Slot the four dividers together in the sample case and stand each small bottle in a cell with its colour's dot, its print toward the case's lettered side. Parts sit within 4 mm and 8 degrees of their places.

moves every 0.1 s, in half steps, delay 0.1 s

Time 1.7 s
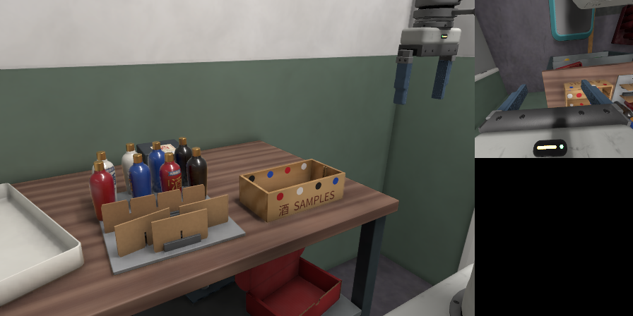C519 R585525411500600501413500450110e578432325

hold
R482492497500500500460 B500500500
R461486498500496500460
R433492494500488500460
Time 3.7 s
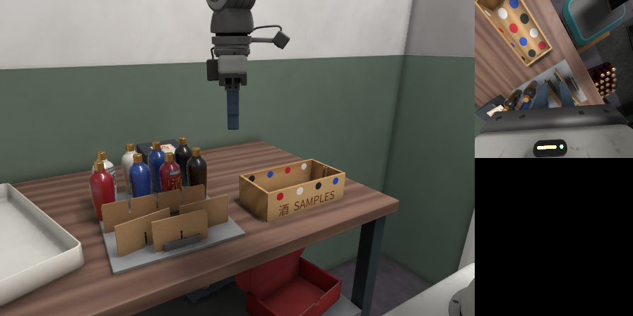C519 R492536402500600500508500400022e553438341

R388520492500462500500
R390520492499466503500
R394520490499468503500
R403522492501474502500
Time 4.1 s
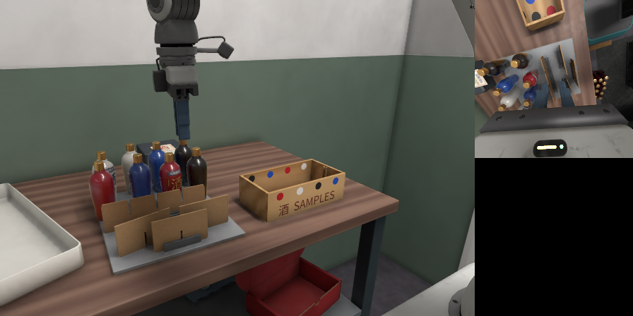C519 R468540400500600500535500406022e538445347

R417524491500482500500
R443524493500490500500
R466522498
R485512501
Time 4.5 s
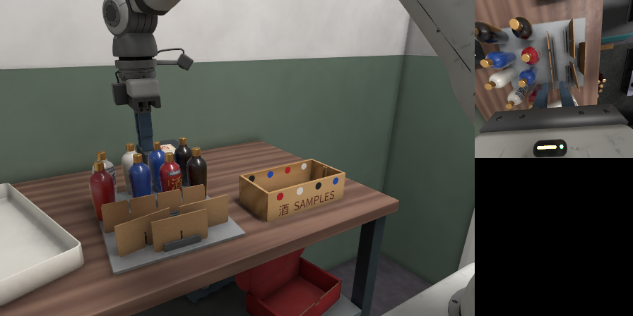C519 R452545398501600500546500411022e525453350

hold
hold
hold
hold
hold
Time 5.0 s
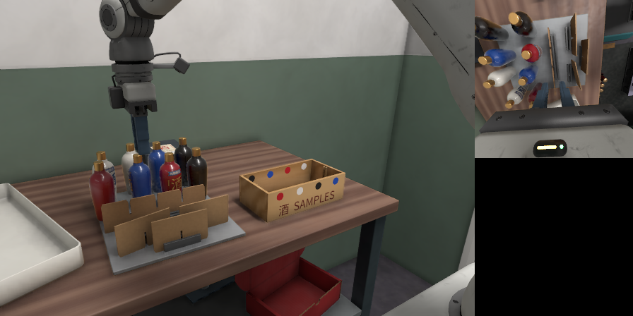C519 R451546398500600500546500411022e524455351

R499516498
R497536499
R493556498
R491570499
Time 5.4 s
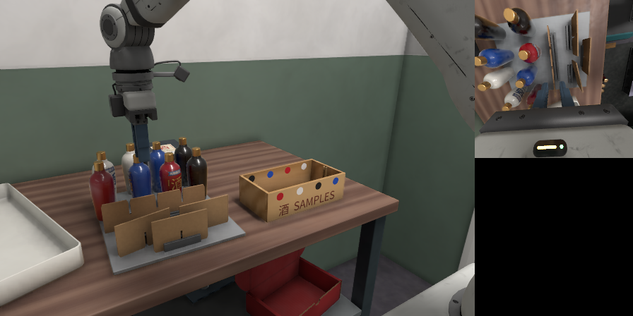C519 R451551398500600500545500411022e523456352

R491576499501498502500
R494574500
R497562499
R499550498
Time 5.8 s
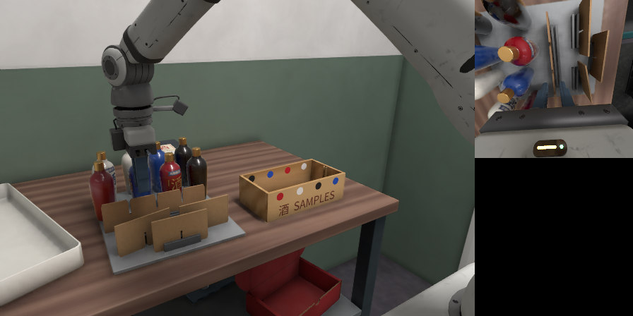C519 R449567398500600500546500411022e517461354

R500536500
R500526500
R500514500
hold
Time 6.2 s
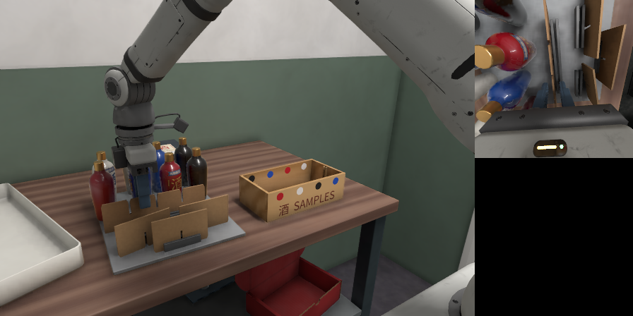C519 R449574398500600500546501411022e515465356

hold
R502500499498500501478
hold
hold
hold
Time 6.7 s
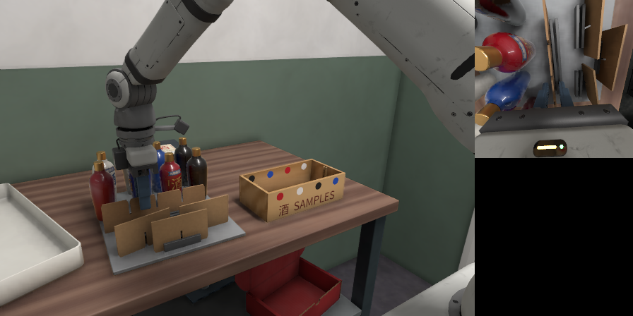C519 R449575398499600500546500411015e514465356

hold
hold
hold
hold
R500482500
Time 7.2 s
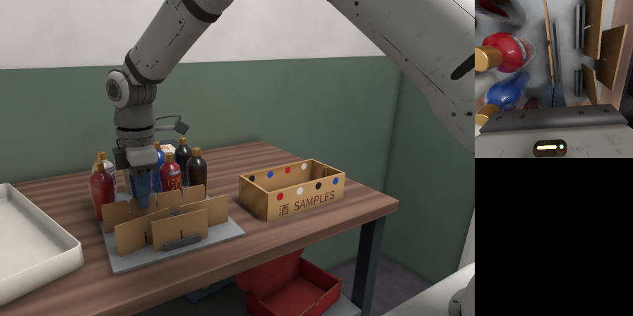C519 R449575398499600500546500411002e514465356

R501462502
R509444503
R524438509
R552444519502500499500
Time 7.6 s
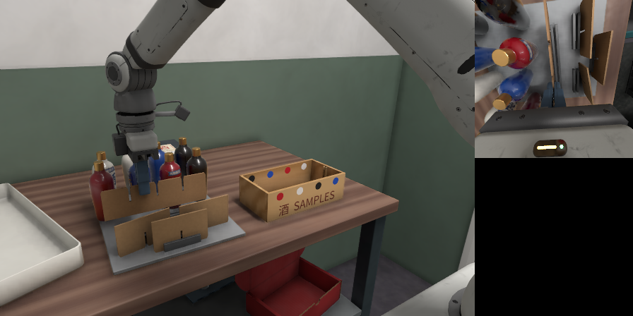C519 R450566399499600500546500411002e517462355

R579458529501500497500
R593472535
R596482536501498497500
R596488536
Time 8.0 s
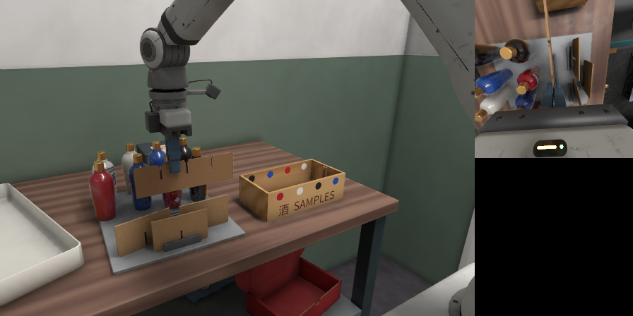C519 R467558405500600500546500411002e528453354

R596488536501498496500
R598490536503496495500
R598490536
R598490536501498497500
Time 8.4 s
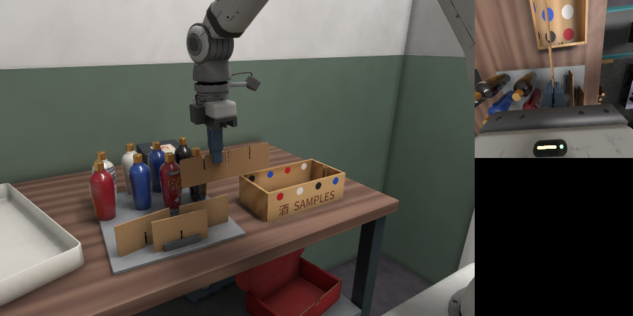C519 R488556413502600502549501413002e539448355

R596490536501498496500
R596492536503498495500
R595492534
R586498531501498497500
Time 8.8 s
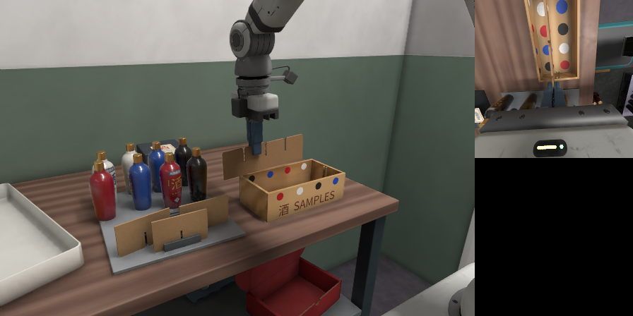C519 R509554420504600503550501413002e549444355

R572504527
R548510518
R528512510
R514510504
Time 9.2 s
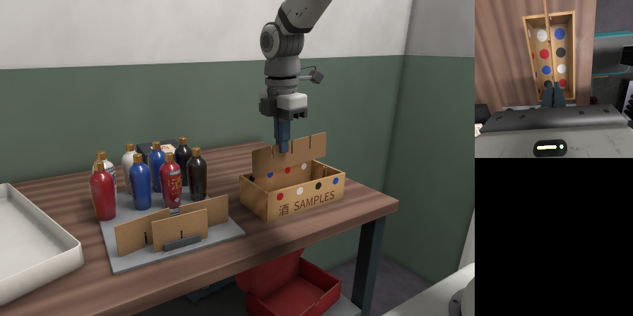C519 R522555425504600503550501414002e555443357

hold
hold
hold
R498504501
R498510501
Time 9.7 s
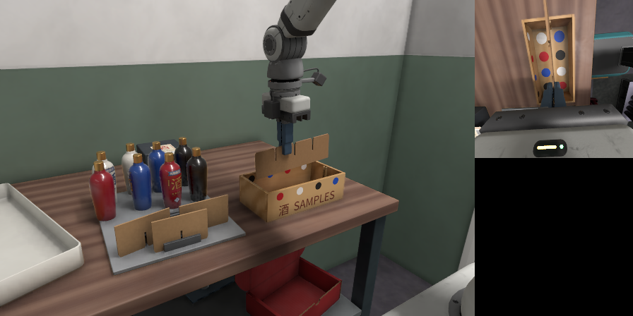C519 R523556426505600503550501414002e555443357

R498514501
R500514500
R497510499
R495508497
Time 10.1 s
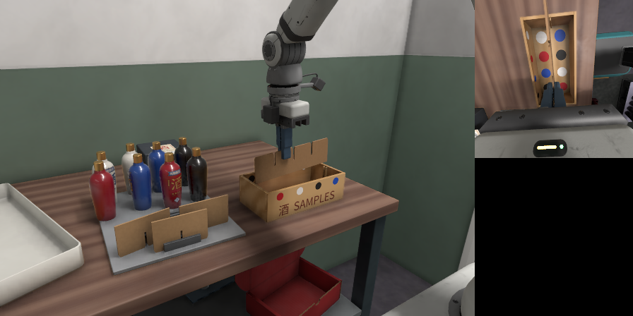C519 R523559426505600503550500414002e555444359

R497508499499500504500
R502512499496500508500
R504516501494500508500
R503520503496500506500
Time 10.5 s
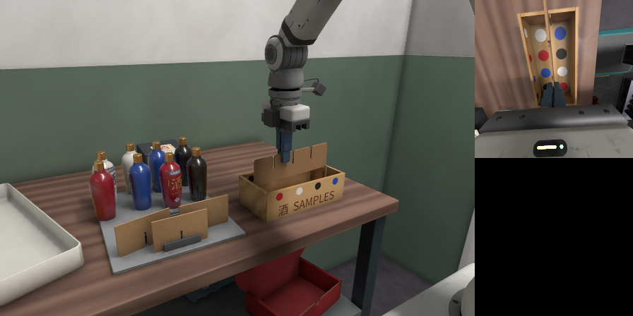C519 R523561426501600502551501414002e555445360

R503526501
R500534500501500502500
R500538500
R500536500
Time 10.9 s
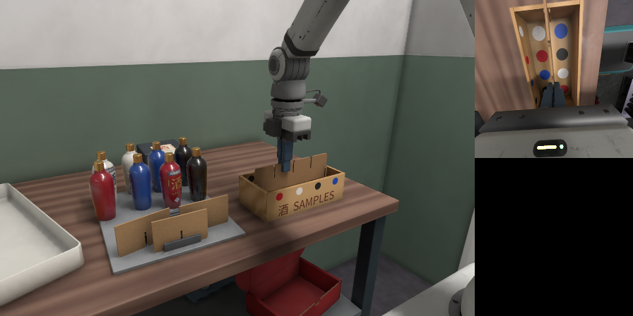C519 R523568426499600500550501414002e554447363

R500530500
R499526498
R500520500
R500514500
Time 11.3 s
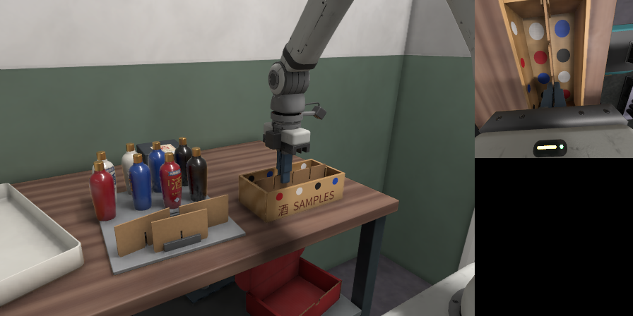C519 R523574426499600501550501414002e552449367

R500508500
hold
hold
R500504500500500500520
hold
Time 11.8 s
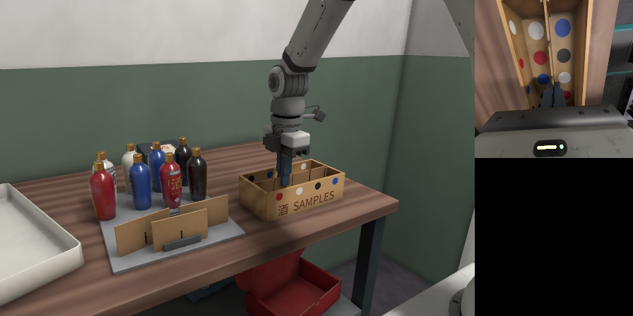C519 R523575426499600501550501414002e552450368

hold
hold
hold
hold
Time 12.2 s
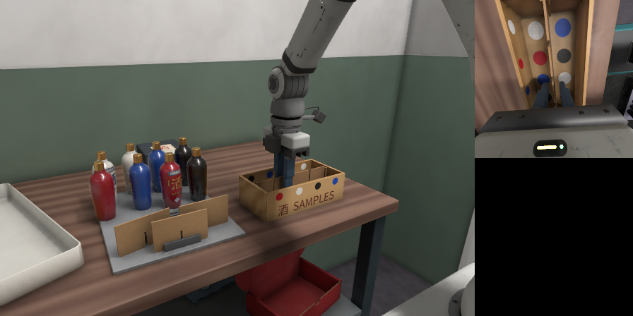C519 R523576426499600501550501414022e552450368

R500488500
R502472499
R494450494
R481434485
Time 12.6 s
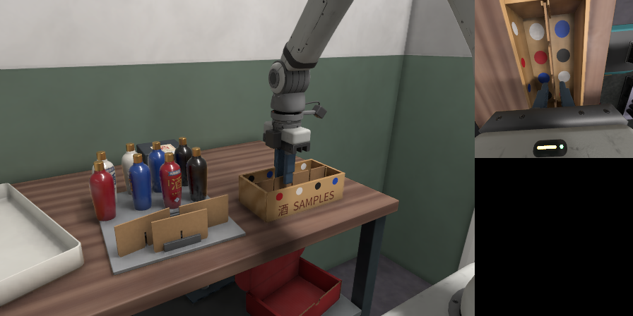C519 R523572426499600501550501414022e552449367

R461432471
R439448455
R421466446
R415482439
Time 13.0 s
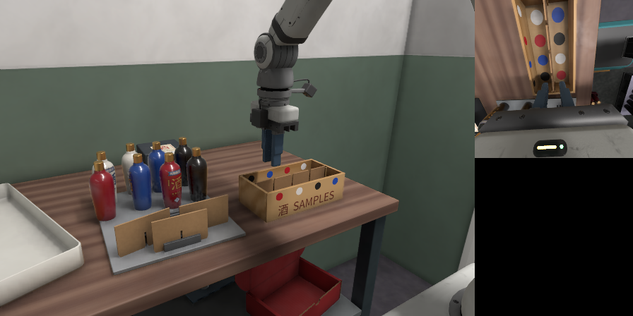C519 R513560418499600501551501414022e553444357

R414490437498502501500
R414494437
R414496437
R414500437500500500500
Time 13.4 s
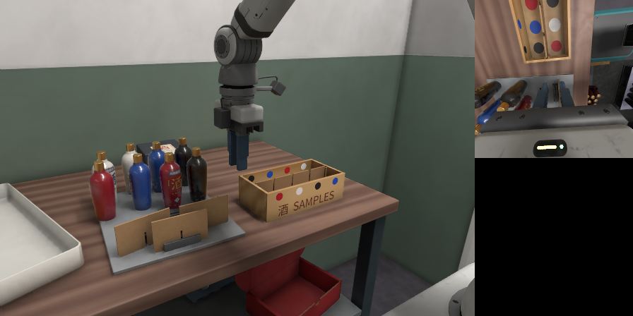C519 R494557405499600500550501413022e546443351

R420508442
R431518451
R451526465
R473528481
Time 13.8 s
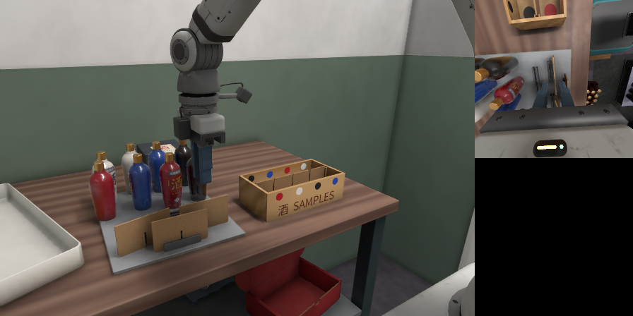C519 R478560393500600500550501413022e538445348

R489522493
hold
R499502498
hold
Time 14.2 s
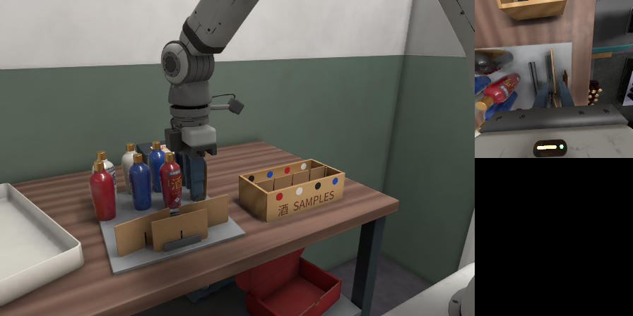C519 R476564392499600500550501413022e534447348

hold
R501514502
R503528501
R502538499
R500540500
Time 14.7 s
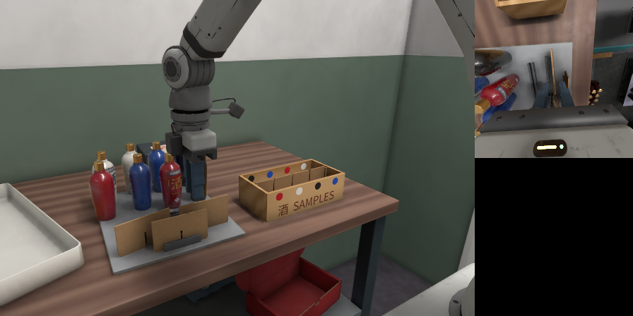C519 R476567392499600500550501413022e533448349

R500534500
R500526500
R500514500
hold
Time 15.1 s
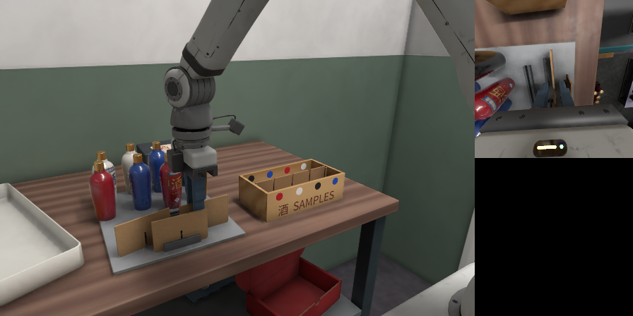C519 R476574392499600500550500413022e530451352

hold
R502498499500502500478
hold
R500500500500500500500
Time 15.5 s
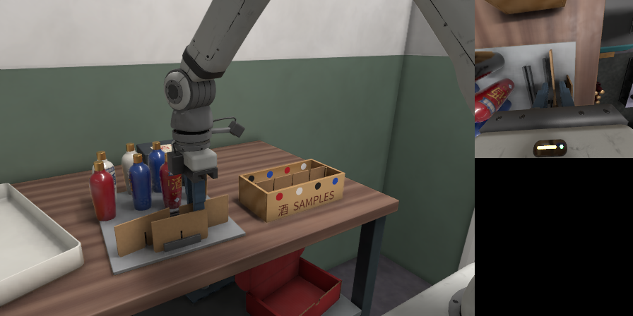C519 R476575392499600500549501413020e530451352

hold
hold
hold
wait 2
R500482500
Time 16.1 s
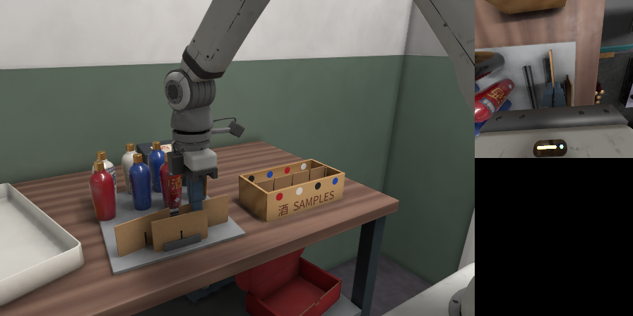C519 R476575392499600500549501413002e530451352

R502462499
R508444506500508500500
R518438517499520498500
R538444538501542497500
